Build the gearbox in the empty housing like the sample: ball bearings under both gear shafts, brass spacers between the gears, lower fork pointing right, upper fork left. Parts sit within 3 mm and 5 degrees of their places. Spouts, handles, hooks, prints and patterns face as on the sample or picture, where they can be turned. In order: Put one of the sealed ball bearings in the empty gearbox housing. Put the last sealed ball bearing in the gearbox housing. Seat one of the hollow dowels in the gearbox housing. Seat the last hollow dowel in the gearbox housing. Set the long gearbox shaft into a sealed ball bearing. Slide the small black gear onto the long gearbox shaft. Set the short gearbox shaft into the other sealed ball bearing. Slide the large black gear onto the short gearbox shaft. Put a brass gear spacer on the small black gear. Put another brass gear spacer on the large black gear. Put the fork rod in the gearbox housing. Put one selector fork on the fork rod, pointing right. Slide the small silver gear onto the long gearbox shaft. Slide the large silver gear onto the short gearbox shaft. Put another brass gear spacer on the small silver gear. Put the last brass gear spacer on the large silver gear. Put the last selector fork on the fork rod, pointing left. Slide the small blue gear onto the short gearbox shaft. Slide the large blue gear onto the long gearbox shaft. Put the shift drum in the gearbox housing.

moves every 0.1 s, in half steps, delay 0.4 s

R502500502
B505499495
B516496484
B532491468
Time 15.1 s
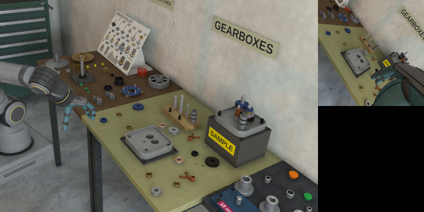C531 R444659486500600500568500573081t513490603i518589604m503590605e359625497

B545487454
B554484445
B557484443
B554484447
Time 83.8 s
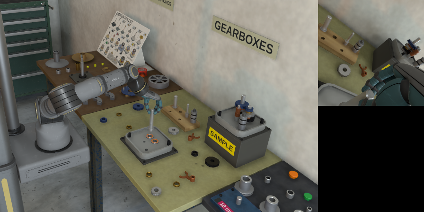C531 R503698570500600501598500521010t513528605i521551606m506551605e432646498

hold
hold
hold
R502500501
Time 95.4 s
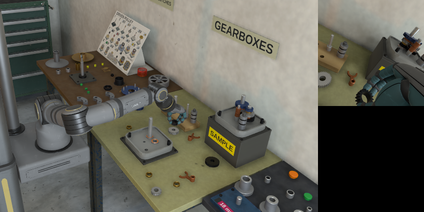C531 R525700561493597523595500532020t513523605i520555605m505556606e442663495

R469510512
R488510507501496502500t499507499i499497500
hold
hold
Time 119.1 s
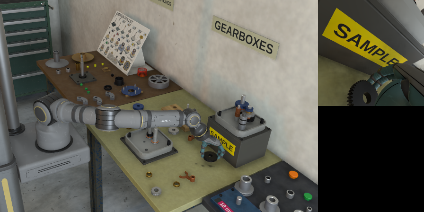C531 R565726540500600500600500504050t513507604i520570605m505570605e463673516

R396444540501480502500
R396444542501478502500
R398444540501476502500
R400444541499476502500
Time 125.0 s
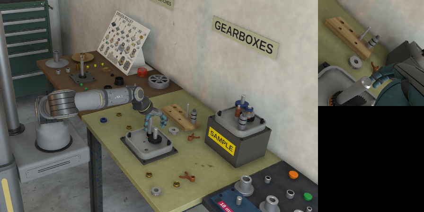C531 R506712567499600503589500546063t512502605i520577605m505577605e431649496

R426546572521466521500
R425546563519468520500
R428546551517472520500
R440544538512478516500e521556498
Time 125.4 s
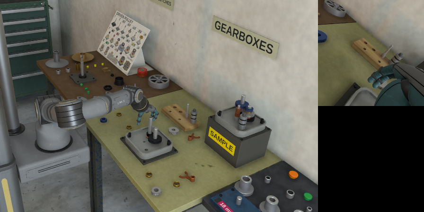C531 R496717582487598516578501562063t512502605i520577605m505577605e437657494

R461540524507486511500e516544501
R479532513505492506500e510528501
hold
hold
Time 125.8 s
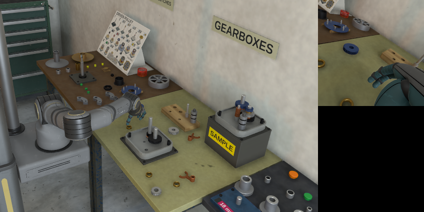C531 R482725593471593523565502576063t512502605i520577605m505577605e442667493

hold
hold
hold
Rt501497500i498504500m499490499
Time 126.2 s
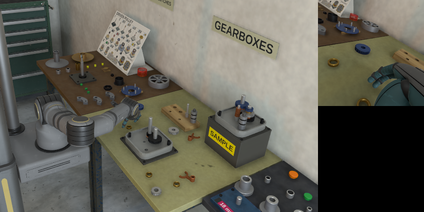C531 R478730595467591524561502579063t512502605i520577605m505577605e445673493

Rt500493500i495508500m499473486
Rt501489499i494510499m500462467
Rt500491499i494507499m501472462
Rt500494499i497504499
Rm501497488
Rm500499495
hold
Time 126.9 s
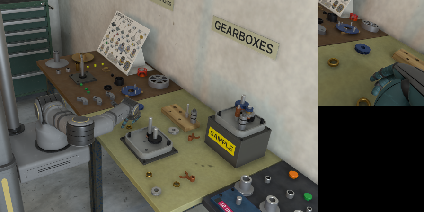C531 R478730595467591524561502579060t512495605i516585605m504550591e444673493

R500502500t500507501i499495501
R500504500t500510499i499490499
R499508502t500513494i500487493
R499508502t500511493i500486487
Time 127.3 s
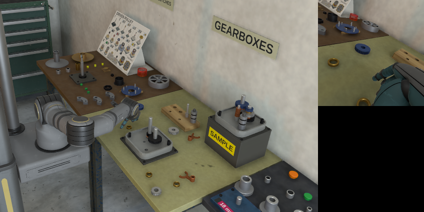C531 R478730595467591524561502579061t513489603i513589604m505537563e444673493

R501508502t500507493i501489488
R502508501i501490493
R502508501i500497498
R500508500i500497500
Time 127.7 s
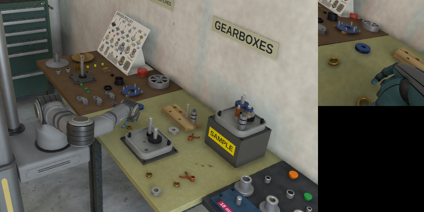C531 R478730595467591524561502579041t512503602i513576601m505537562e445673493

R500508500t500498489
R500510500t500507493
R500510500t500501500i501498500
R502510501t500503500i501495499m500500498
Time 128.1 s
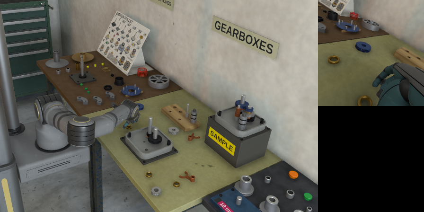C531 R478732595467591524561502579029t513509600i513565591m505537562e445673493

R502510501t500501498i500500499m500499500
R502510501t500501497i500501500m500500501
R500510500t500501498m500500501
R500510500t500502499
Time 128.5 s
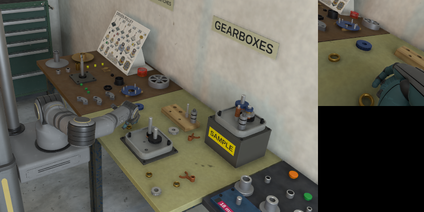C531 R478734595467591524561502579027t513510593i514563592m505537562e445674494

R500510500t500504499i500497499m500500499
R500510500t500502499i499500500m500501500
R502508501t500501500m500500501
R502506501m500500501
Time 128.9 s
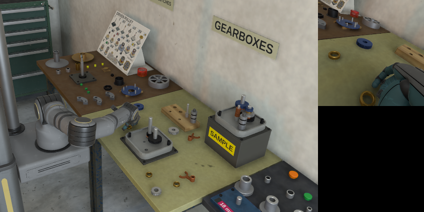C531 R478735595467591524561502579025t513512591i514563591m505536563e446674494

R502506501i500501500
hold
hold
Ri499502501
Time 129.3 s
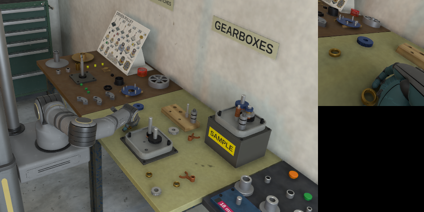C531 R478737595467591524561502579023t513515590i514563591m505537563e446674494

hold
hold
Rt500504500i500496501
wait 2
Rt500503501i500496501
Ri500496501
Rt500503500i500496500
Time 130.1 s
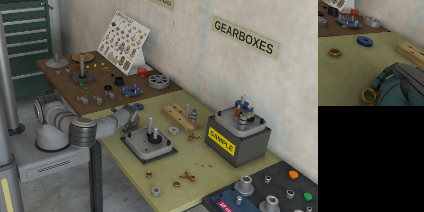C531 R478737595467591524561501579020t514516590i514562591m505537563e446675494

Rt500503500i500495500
Rt500501500i500500501
Ri500499500m500500498
Rm500500497
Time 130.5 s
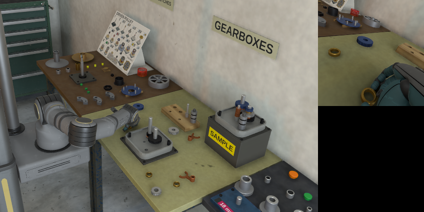C531 R478737595467591524561501579015t514519591i514557591m505537563e446675494

R499504502t500502499i501497499
Rm500500497
R499500502
R500494500
R500486500
R502480501
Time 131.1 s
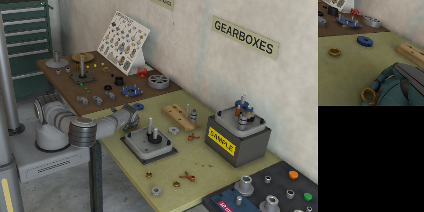C531 R478737595467591524561501579013t515520590i515555591m505537560e446675494

R502472499
R503464497e491494495
R508444494e488494492
R514426489e486492492
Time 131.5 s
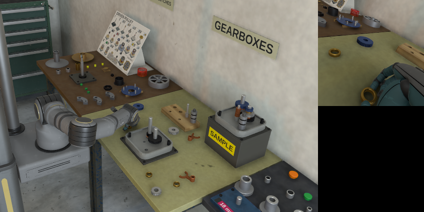C531 R478737595467591524561502579013t515521590i515555591m505537558e446674494

R527410479e483490488
R540402464e483494488
R554404452e488500492
R568414441e493504494
